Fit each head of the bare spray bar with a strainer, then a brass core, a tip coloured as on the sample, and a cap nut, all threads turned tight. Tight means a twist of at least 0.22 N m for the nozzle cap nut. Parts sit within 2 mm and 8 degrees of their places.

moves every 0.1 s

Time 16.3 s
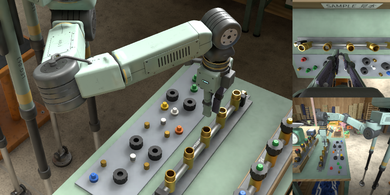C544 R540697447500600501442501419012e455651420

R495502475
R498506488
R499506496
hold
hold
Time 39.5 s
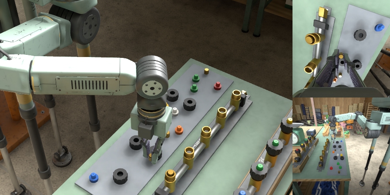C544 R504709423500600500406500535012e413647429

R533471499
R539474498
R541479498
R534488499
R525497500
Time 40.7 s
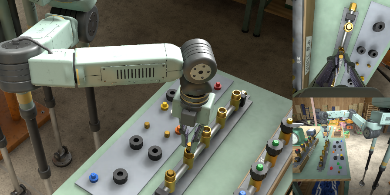C544 R526699423500600500406500535012e436641424

R500504500
R500508500
R500510500
R500508500
R500506501
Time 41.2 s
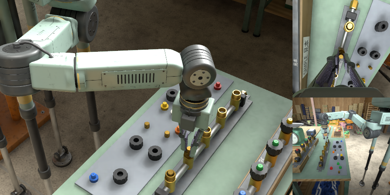C544 R526703423500600500406500535012e436643423

R500503500500500500511
R500501500
hold
hold
R500499500
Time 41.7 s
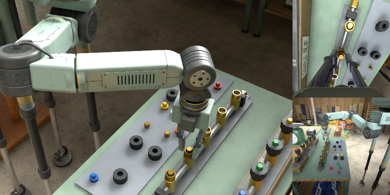C544 R526704423500600500406500535023e436643423

R500493501
R498488504
R490489514
R482494525
R476501534
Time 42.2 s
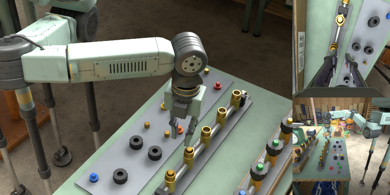C544 R521700431500600500406500535023e431640425

R473507539
R471511542
R472512541
R472515542
R473518538e483499508
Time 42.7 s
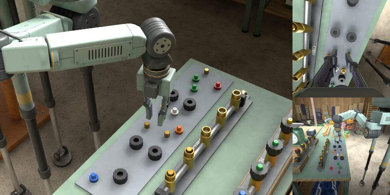C544 R505707453501600499406501535023e419640429

R481521527e490500505
R489521516e496506500
R495515507
R499508502
hold
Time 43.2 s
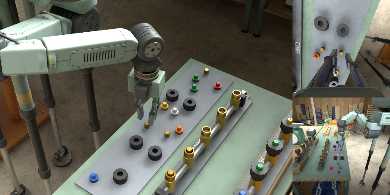C544 R500715460500600500406500535023e416642430

R500501500
hold
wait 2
R500505500
R500511500
R500512500
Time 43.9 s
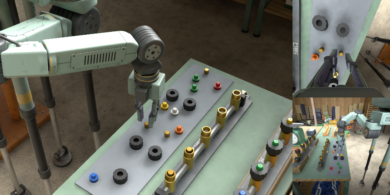C544 R500716460500600500406500535023e416643429

R500510500
R500507500
R500503500500500500486
hold
hold
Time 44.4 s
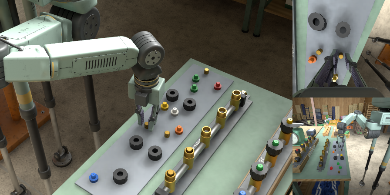C544 R500720460500600500406500535021e417644428

hold
R500499500500500500495
hold
R501499500500500500495
R502494499500500500504
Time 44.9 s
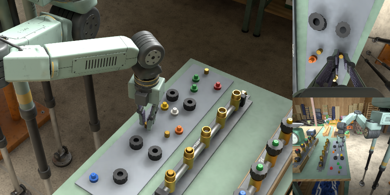C544 R501720460500600500406500535012e417644428

R505488497
R514484492
R524482488
R532480483
R537478481
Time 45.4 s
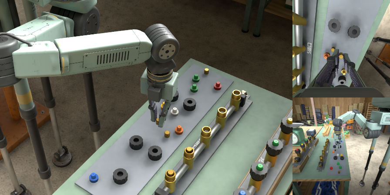C544 R510711454500600501406500535012e425641427

R539477480e535507488
R539478480e535512488
R540480479
R539481480
R532489484
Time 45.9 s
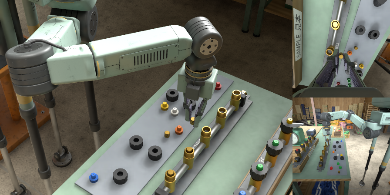C544 R532699443499600501406499535012e444642422

R524496488
R513502493
R504505497
hold
hold
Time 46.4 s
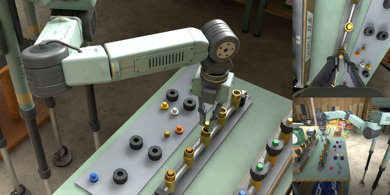C544 R539699440500600500406500535012e450642422

hold
hold
hold
R500504501
R500508501
R500510500
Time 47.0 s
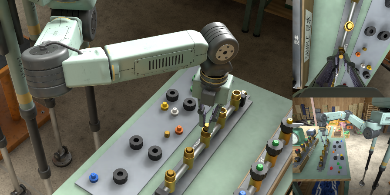C544 R539702440500600500406500535012e450643422

R499509500
R499506500
R500503500500500500511
hold
hold
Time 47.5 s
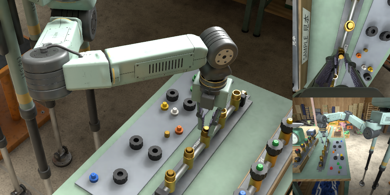C544 R539704440500600500406500535020e450644421

hold
hold
R500496500
R499491500500501500500
R493489502500504500500
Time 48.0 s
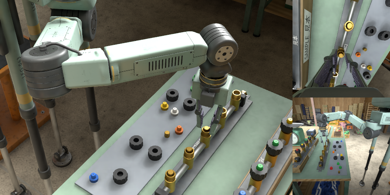C544 R538702440500600500407500536024e450643422

R487489506500508500500
R480494509500512500500
R475500512500515500500
R473505512500517501500e476498503
R473507512500517501500e478511499
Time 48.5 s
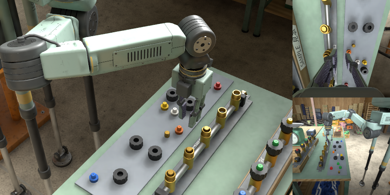C544 R526701446500600500420500559024e439640424

R474511512500517500500e478512500
R477515511500517500500e478506502
R480520509501517500500
R485523507501517500500
R491521504500517501500
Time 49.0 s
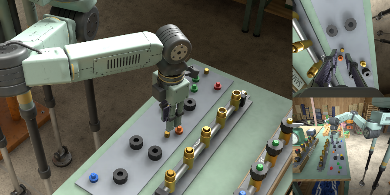C544 R515711451500600500443500582024e428644424

R496516502500516501500
R499511501500513500500
R500506500500509500500
R500502500500505500500
hold
